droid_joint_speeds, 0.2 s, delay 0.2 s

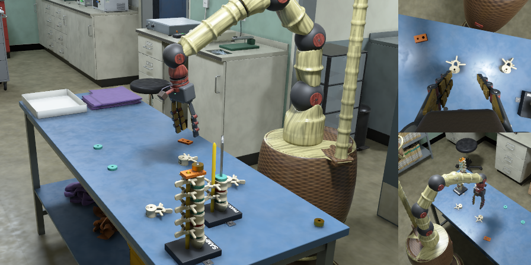R joints -8 3 33 87 -4 69 161, 521 52 157, -19 -9 -98, -48 88 1, 67. Torso joints 109. Base. Camera 923 1625 749, -25 -90 -35, -96 26 2

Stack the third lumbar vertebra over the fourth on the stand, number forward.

[0.09, 0.17, 0.15, 0.00, -0.01, -0.32, 0.04, 0.49, 0.000, 0.000, 0.000, 0.00]
